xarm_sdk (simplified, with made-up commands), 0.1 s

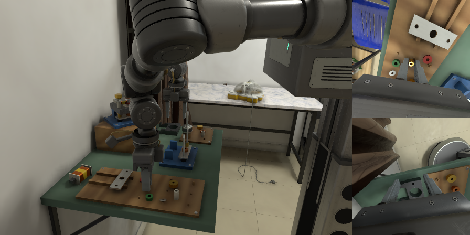R 465 -255 51, 0 0 -100, -99 10 0, 62. L 495 234 27, 0 0 -100, 4 -100 0, 17. Base. Camera 365 804 435, 9 -93 -35, -99 -10 2
right.set_servo_cartesian([465.3, -254.9, 51.2, 179.9, 0.0, -95.8])
right.set_gripper_position(476)
left.set_servo_cartesian([494.8, 234.4, 27.3, 179.9, 0.1, 2.5])
left.set_gripper_position(130)
base.move(0.0, 0.0, 0.0)

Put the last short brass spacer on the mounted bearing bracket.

right.set_servo_cartesian([465.2, -254.9, 51.2, 179.9, 0.0, -95.8])
left.set_servo_cartesian([495.0, 234.4, 27.1, 179.9, 0.0, 2.5])
left.set_gripper_position(57)
